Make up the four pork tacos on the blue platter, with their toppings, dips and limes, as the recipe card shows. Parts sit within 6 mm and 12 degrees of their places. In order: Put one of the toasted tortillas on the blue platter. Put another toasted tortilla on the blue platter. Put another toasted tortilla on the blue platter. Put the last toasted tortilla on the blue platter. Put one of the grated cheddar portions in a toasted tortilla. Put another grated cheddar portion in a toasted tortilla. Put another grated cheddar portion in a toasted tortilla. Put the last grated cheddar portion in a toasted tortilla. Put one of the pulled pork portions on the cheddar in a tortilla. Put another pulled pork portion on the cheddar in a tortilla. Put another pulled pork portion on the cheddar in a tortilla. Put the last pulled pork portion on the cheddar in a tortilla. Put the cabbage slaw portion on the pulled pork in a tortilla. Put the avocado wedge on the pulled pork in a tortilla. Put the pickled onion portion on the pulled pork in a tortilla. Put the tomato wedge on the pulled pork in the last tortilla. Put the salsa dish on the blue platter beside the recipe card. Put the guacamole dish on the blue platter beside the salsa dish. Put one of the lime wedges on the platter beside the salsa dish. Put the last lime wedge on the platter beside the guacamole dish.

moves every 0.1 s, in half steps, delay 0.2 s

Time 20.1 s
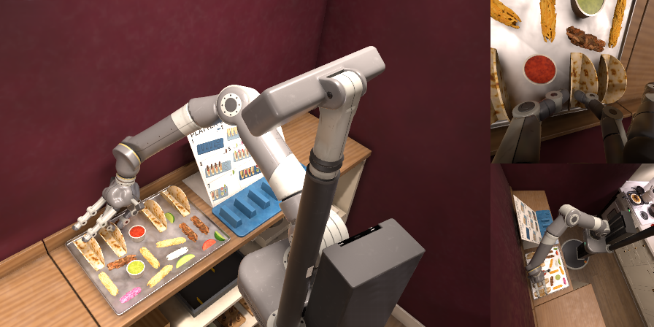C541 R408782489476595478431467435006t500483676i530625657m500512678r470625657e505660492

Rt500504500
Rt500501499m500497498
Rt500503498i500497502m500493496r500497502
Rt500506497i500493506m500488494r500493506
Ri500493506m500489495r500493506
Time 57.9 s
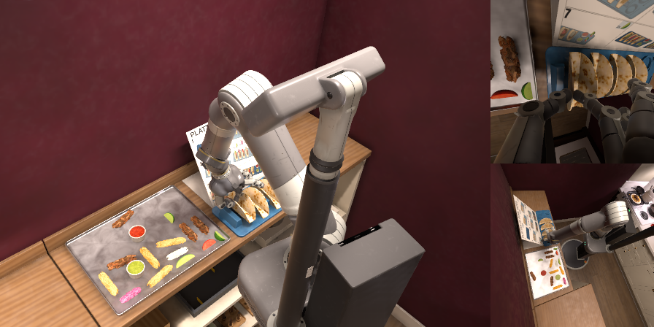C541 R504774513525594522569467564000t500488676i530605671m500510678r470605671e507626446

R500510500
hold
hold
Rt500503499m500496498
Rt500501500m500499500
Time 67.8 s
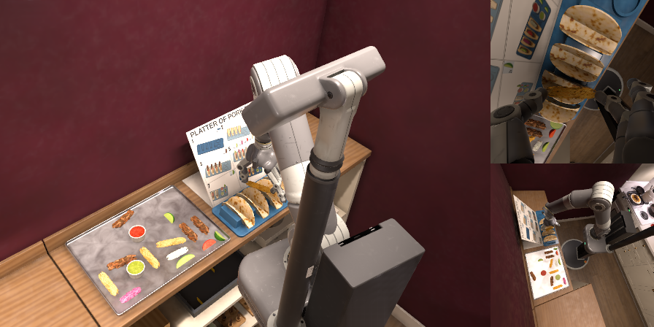C541 R529770534501600499588499452088t500442676i530604672m500553678r470604672e524628469

R561520558500530500500
R537524536501518498500
R516520518503508500500
hold
hold
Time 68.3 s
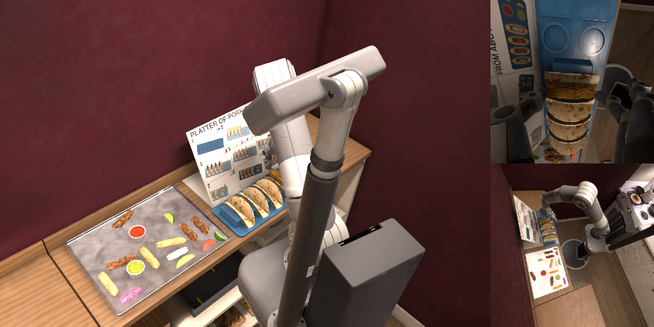C541 R548775553500600498568498427088t500442676i530604672m500553678r470604672e525638485

hold
R500500500501500498500
hold
hold
R500520497
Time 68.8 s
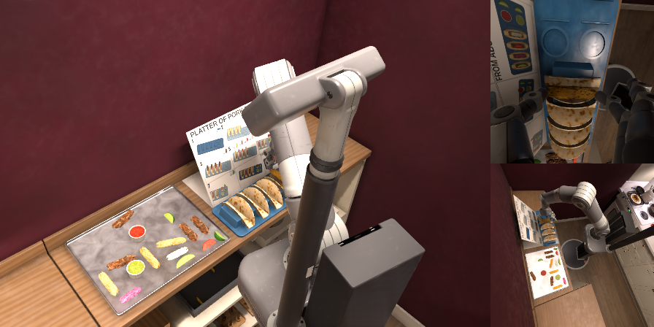C541 R548776554500600499567499426088t500442676i530604672m500553678r470604672e526639486

R501540496
R501552498
R503554500
R500542500
R498526499
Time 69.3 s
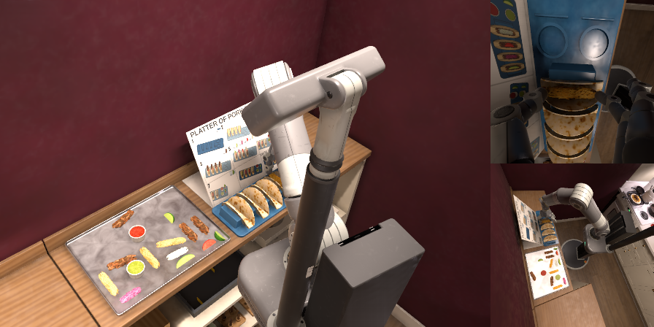C541 R548783553501600499567499426088t500442676i530604672m500553678r470604672e525643489

hold
R501502498
R500500500
hold
Rt500505500m500493500
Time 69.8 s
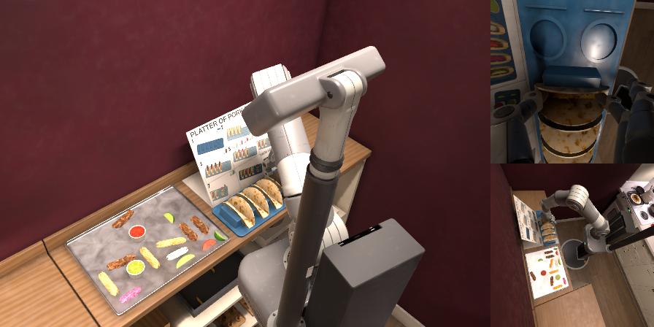C541 R548790553501600499567499426088t500442676i530604672m500553678r470604672e525646492

Rt500502500m500498500
Rt500499500m500501500
Rt500498500m500502500
Rt500496500m500503500
Rt500495500m500504500
hold
Rt500498500i500509494m500503500r500509494
Ri500514491m500502500r500514491
Ri500515490r500514490
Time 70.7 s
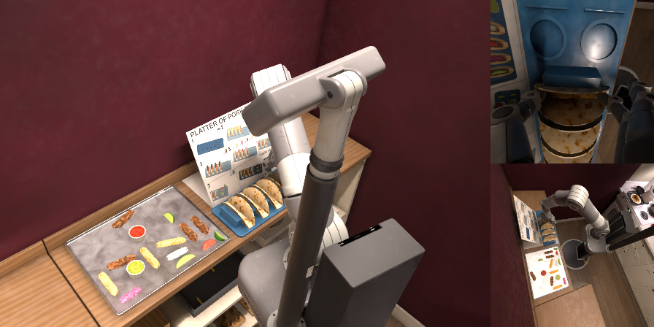C541 R548790553501600499567499426097t500438676i530604672m500558678r470604672e525646492

R500498500i500512491r500511492
R500486500i500508494r500508493e507490495
R498470499
R488452490i500503497r500504497
R468440476
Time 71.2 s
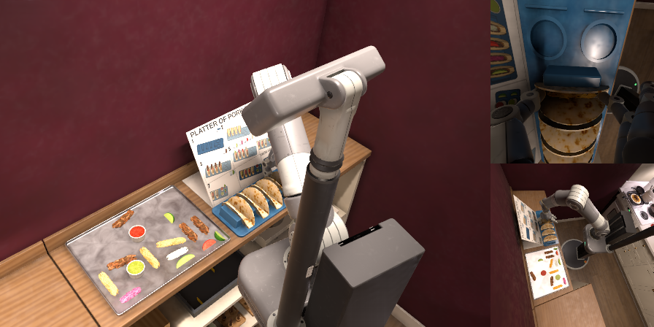C541 R548789553501600499568499426099t500438676i530621660m500559678r470620660e526645492

R443450453
R419466435
R407484428
R403494425
R405498424
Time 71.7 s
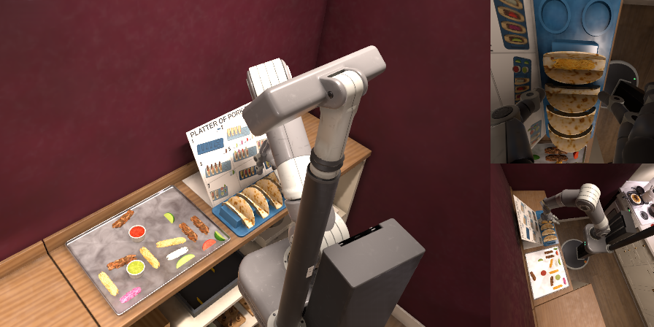C541 R539777546500600500567500426099t500438676i530624657m500559678r470624657e521635478

R405500424
R403500422
R403500422e475488443
R405500424
R405500424
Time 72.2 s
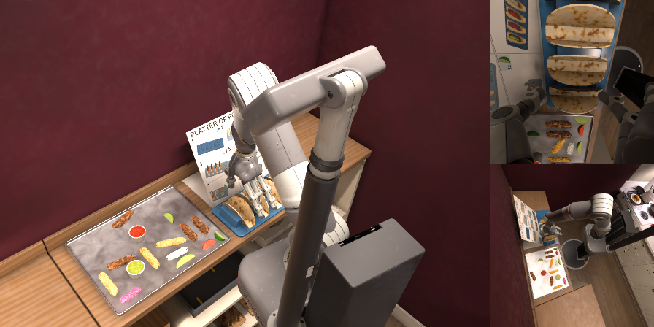C541 R510775523501600500567499426099t500438676i530624657m500559678r470624657e510629460

R403500425
R403500425
R405500424
R405500424
R405500424
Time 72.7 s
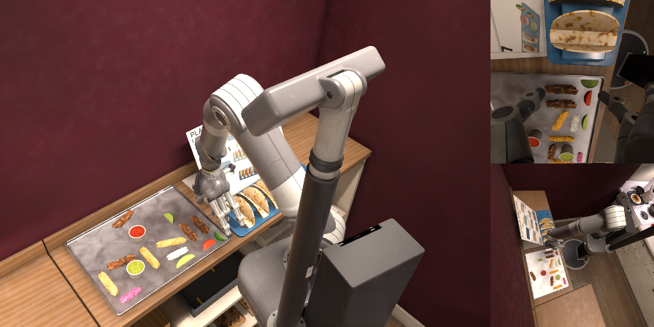C541 R483775501501600500567499426099t500438676i530624657m500559678r470624657e503628444

R405502424
R403504425
R406508425
R414514431e464530447
R426518442e457542439
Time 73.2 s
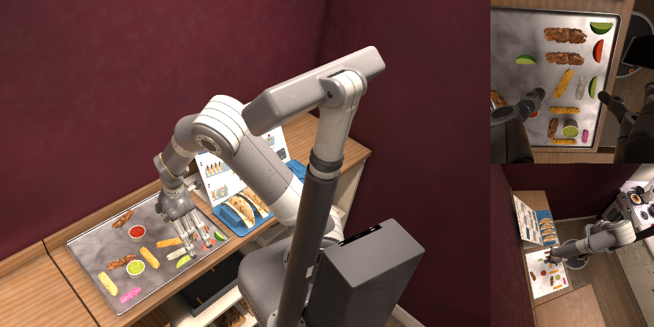C541 R459775482501600500567499426099t500438676i530624657m500559678r470624657e494632428

R449522461499500502500e462540445
R472524477e471532463
R491514492e484518484
R497504500
hold
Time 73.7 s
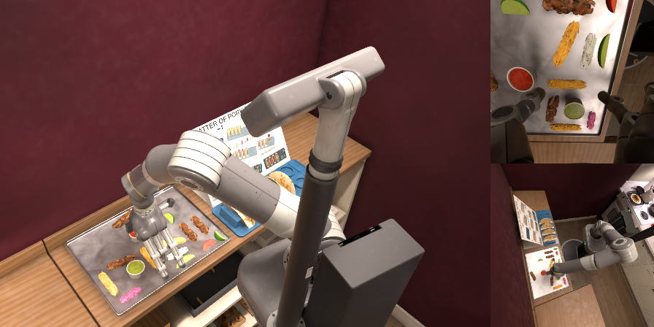C541 R440780467501600499567499426099t500438676i530624657m500559678r470624657e484642414

hold
hold
R503504500t500505500m500495500
R503508500
R500510500500498500500t500505500
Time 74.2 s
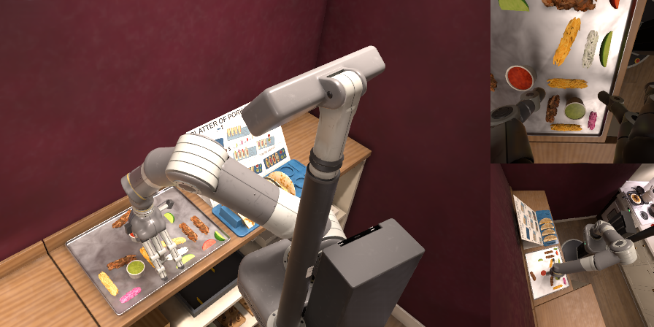C541 R439781466501600499567499426099t500438676i530624657m500559678r470624657e483642413

R500510500m500495500
R500510500t500502500m500496500
R502510501t500497500m500499500
R502516501t500505500i500498502m500490499r500498502
R500524500t500502500i500501500m500499500r500501500
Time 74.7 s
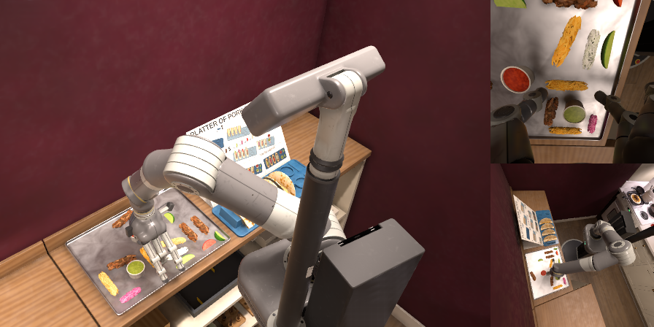C541 R439784466501600499568499427087t500442676i530624657m500552678r470624657e482644414

R500526500t500504500
R500522500t500503500
hold
hold
hold
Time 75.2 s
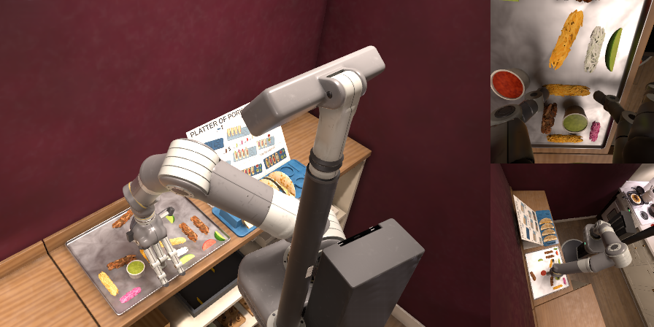C541 R439790467501600499568499427082t500445676i530625657m500551678r470624658e479647415

Rt500502500
R500502500
hold
R500502500
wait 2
R501502498
R505502491
R506502484
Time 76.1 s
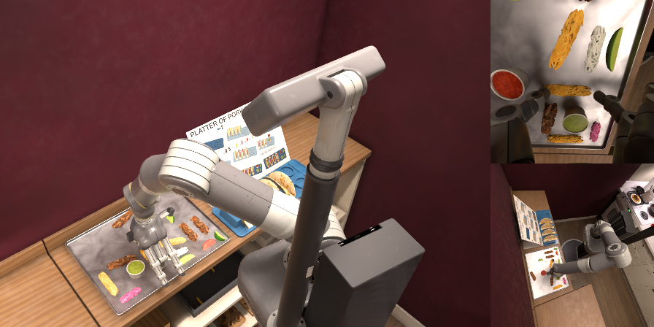C541 R439790466500600499568499427081t500447676i530625657m500551678r470624658e479647415

R507500479
R505500481
R505502488
hold
hold
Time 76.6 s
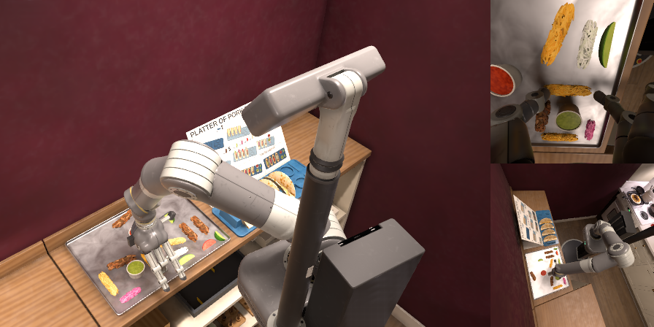C541 R441790463500600500568499427081t500447676i530625657m500551678r470624658e480646413

hold
R500482500500500500500t500492501m500508500
R499464502t500489501m500509500e516486484
R495458509500498500500t500490500m500508500e511492481
R491466514t500495500e505496488
R491480511498498499500
